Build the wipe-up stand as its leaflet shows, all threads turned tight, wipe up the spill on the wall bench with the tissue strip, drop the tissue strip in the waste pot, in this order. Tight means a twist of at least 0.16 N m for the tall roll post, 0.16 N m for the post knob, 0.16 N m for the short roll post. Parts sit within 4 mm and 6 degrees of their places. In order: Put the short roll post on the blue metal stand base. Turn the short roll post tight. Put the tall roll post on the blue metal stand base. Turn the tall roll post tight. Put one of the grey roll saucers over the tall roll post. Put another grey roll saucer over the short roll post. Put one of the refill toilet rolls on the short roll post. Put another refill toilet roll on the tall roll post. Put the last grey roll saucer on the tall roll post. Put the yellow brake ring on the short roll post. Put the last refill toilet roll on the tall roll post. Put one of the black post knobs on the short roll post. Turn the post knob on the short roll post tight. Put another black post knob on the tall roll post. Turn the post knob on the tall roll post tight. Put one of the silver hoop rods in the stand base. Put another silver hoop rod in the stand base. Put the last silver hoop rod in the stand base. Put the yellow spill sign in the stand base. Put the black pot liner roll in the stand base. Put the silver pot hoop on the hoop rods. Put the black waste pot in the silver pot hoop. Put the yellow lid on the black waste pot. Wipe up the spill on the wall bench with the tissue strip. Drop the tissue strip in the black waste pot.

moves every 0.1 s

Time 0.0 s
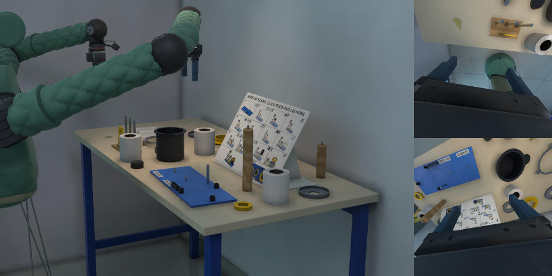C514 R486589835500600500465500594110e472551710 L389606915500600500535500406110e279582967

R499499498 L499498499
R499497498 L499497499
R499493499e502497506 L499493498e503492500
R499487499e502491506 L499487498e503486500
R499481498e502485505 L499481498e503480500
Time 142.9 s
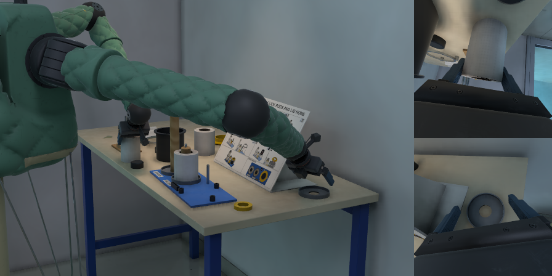C514 R593662757546568557577501436109e522576618 L426656861475568569406500465076e384536900

hold
L498490500500497500500
L498478499500492500500
L498465497500483500500
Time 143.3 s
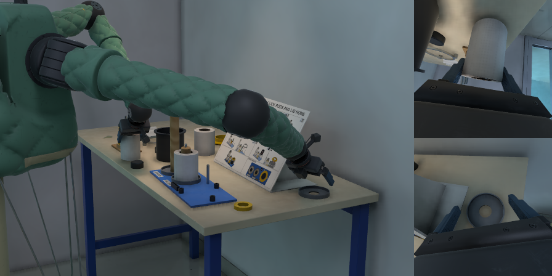C514 R593662757546568557577501436109e522576618 L426653861471568567408500461076e382534900

L499457493500474500500e492486501
L503453488500468500500e496486499
L509454482500466500500e502489497
L514455477500465500500e506491496
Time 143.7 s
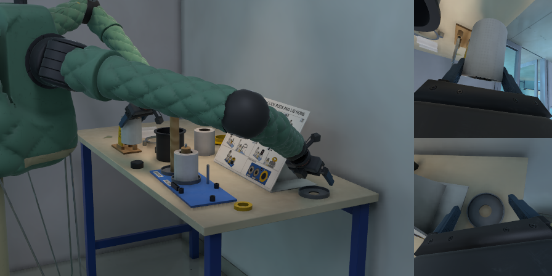C514 R593662757547568557577501436109e522576618 L428635856447568550432500427076e379528900

L517458474500466500500e510493494
L520461472500466500500e513494493
L523462469500465500500e513494493
L525465467500465500500e513495493
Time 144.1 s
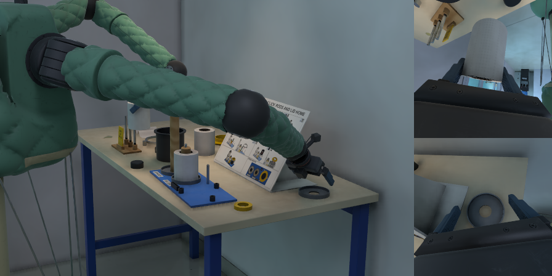C514 R593662757546568557577501436109e522576618 L437619845430568519474500404076e382524898

L526466466500465500500e512495493
L528466466500464500500e511494493
L529467466500465500500e507493495
L529467467500465500500e506493495
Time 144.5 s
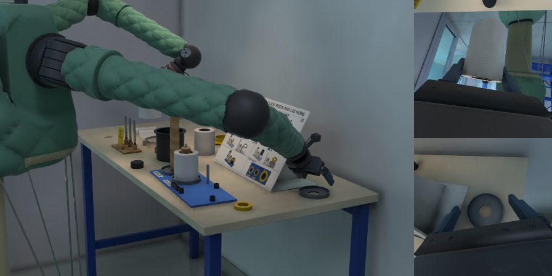C514 R593662757546568557577501436109e522576618 L448606831429568484523500403076e384520896

L530466466500465500500e503492496
L532466466500464500500e502491496
L531470467500465500500e500502501
L532477469500467499500e499520507
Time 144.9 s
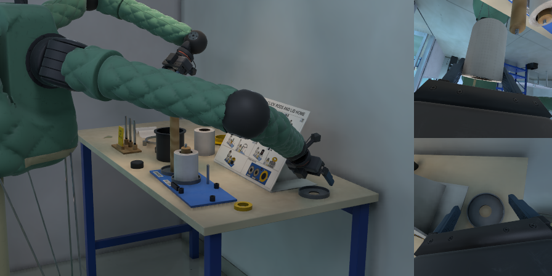C514 R593662757546568557577501436109e522576618 L462592817445569452566501425076e382515895

L529488472499471499500e500536511
R499499501 L520503481499476500500e499538511
L512512489499481500500e498536510
L505514494499487500500e499528507
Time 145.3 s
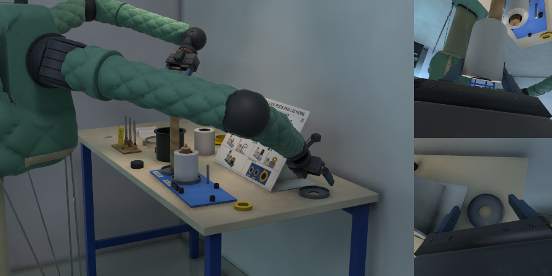C514 R593662758546568557577501436109e522576618 L471592809464568436588501452076e379528900

L502509497500492499500
hold
hold
L498499500
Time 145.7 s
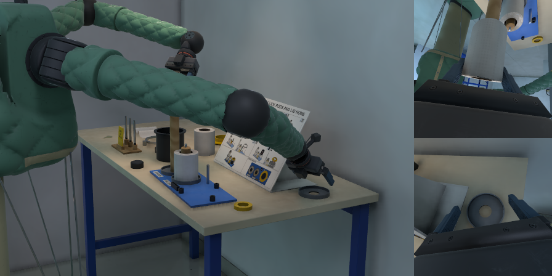C514 R593662757547568557577501436109e522576618 L472595808469569434591500458076e378530901

hold
hold
hold
hold
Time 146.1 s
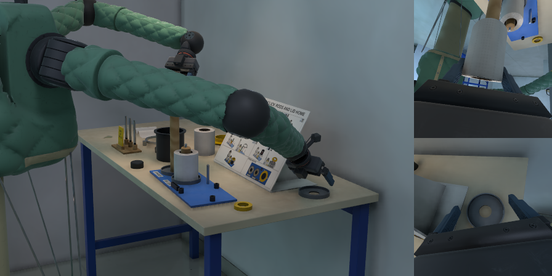C514 R593662757546568557577501436109e522576618 L472595808470569434591500458076e378531901

hold
hold
hold
hold
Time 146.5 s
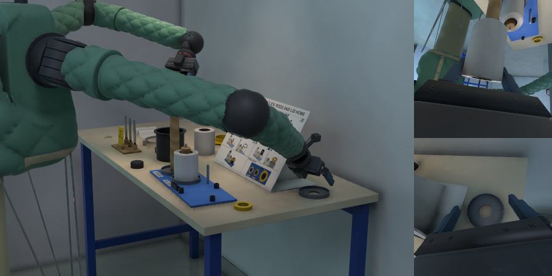C514 R593662757546568557577501436109e522576618 L472595808470569434591500458076e378531901

L499502500
L500507500
L499515500
L499523500
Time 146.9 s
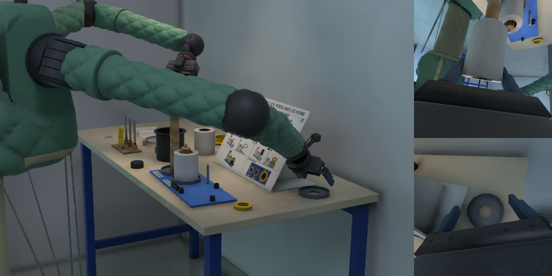C514 R593662757546568557577501436109e522576618 L472598808469569434591500458076e379533901

L498532500e510519499
L498535500e512521498
L498537500e512523498
L499537500e512525498
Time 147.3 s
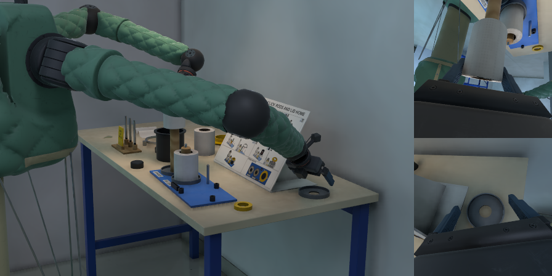C514 R593662757546568557577501436109e522576618 L472613808469568434591500458076e381540901

L499537500e512523497
L498538501e513524496
L498539500e511526497
L499536500e512523496
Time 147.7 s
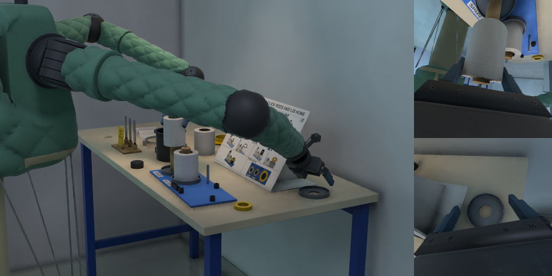C514 R593662757546568557577501436109e522576618 L472629808469568434591500458076e384548901

L498539500e511525496
L498537501e512525495
L499535500e511525495
L499533500e511524494
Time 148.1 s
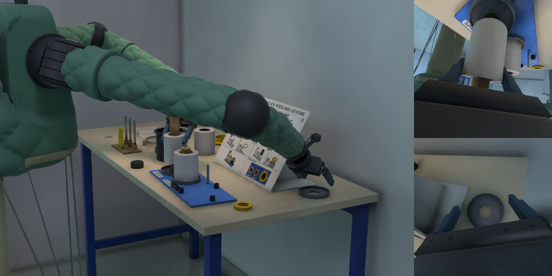C514 R593662757546568557577501436109e522576618 L472645808469568434591500458076e387557900

L498525500e509521495
L499513500e507512496
L498508500500500500500e508508496
Le506503497
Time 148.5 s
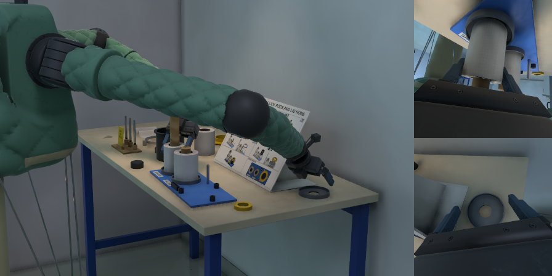C514 R593662757547568557577501436109e522576618 L472653808469568434591500458076e388561899

hold
hold
L499499500500500500526
hold
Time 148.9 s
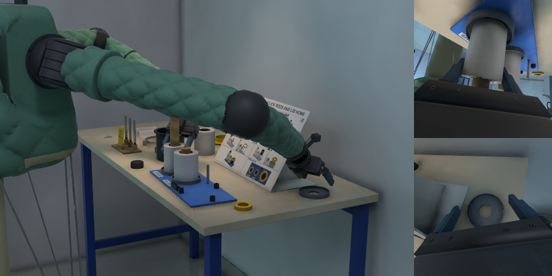C514 R593662757546568557577501436109e522576618 L472653808469568434591500458076e388561899

hold
hold
hold
hold
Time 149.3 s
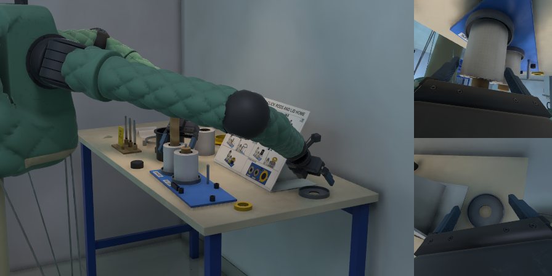C514 R593662757546568557577501436109e522576618 L472653808469568434591500458102e388561899

hold
L501491506
L504482513
L508471520501500499500
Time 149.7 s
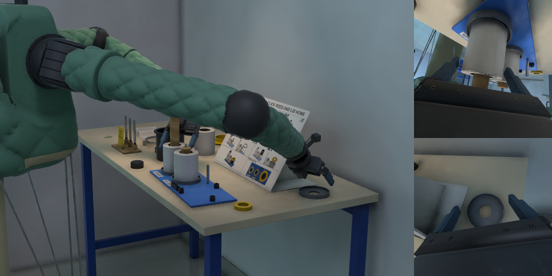C514 R593662757546568557577501436109e522576618 L473650810469568434591500458102e387560900

L510466525503500498503e498480501
L512471534508500496500e499472500
L515480543513500494506
L517490549515500493500
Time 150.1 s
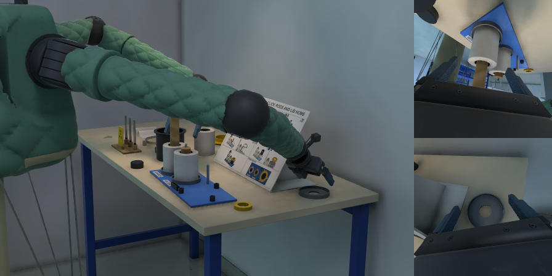C514 R593662757546568557577501436109e522576618 L479639824473576441591500458108e384549901

L519494552516500493500e503479497
L518498554516500493500e505481496
L518500554517500493500e507484495
L518501554517500492500e508489495
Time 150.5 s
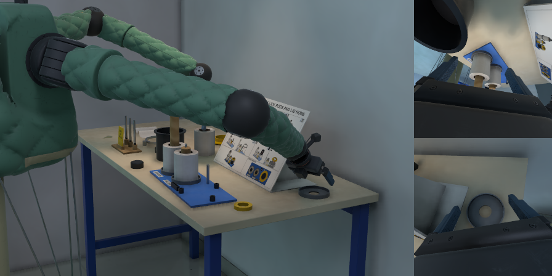C514 R593662757546568557577501436109e522576618 L487638845481590460591500458108e383540900

L519500553517500492500e510489494
L519499553516500492500e510490494
L518501552516500493500e510494494
L517503550515500493500e511497494
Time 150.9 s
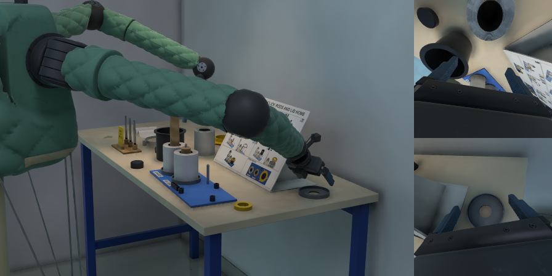C514 R593662757546568557577501436109e522576618 L495639867491598481591500459108e384534899

L514506543513501494500e513500494
L511510534511501494500e514502494
L507512522509500495500e513506495
L504511512506500497500
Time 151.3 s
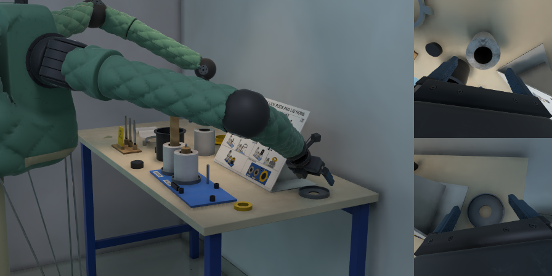C514 R593662757546568557577501436109e522576618 L500643882499600496591500458108e386532898

L501508506504500498500
hold
hold
hold
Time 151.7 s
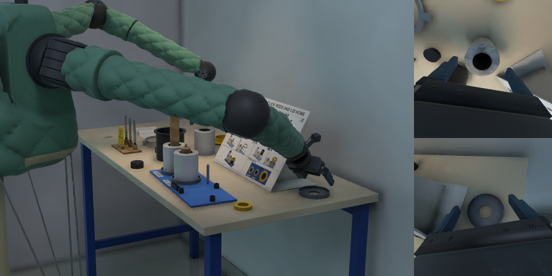C514 R593662757546568557577501436109e522576618 L501645883500600500591500458108e387533898

hold
R497511500
R496523500
R496525500
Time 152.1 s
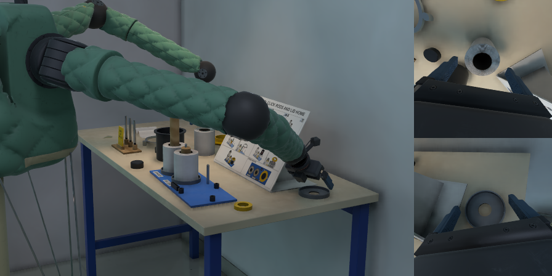C514 R593667757546568556577501436109e522578619 L501645883500600500591500458108e387533898

R497517500
R498508500
hold
hold
